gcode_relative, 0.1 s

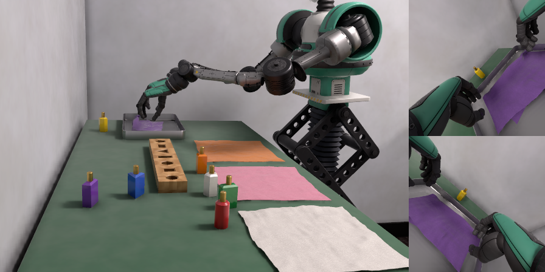R 648 -228 76, 20 2 -98, 97 11 20, 22, tips 15 28 124, 21 65 125, 4 66 125, -12 66 122, -28 68 109. L 676 -19 78, 20 -5 -98, -93 31 -21, 22, tips 15 -29 124, 21 -65 125, 4 -66 126, -12 -66 121, -27 -68 109. Base. Camera 767 1431 370, -20 -95 -24, -98 19 5

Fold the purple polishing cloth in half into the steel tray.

T1 G91 G1 X-1.9 Y0.3 Z0.1 A0.0 B0.4 C-0.3 S22.5
T2 G91 G1 X-1.1 Y0.6 Z0.4 A0.0 B0.2 C-0.1 S21.8
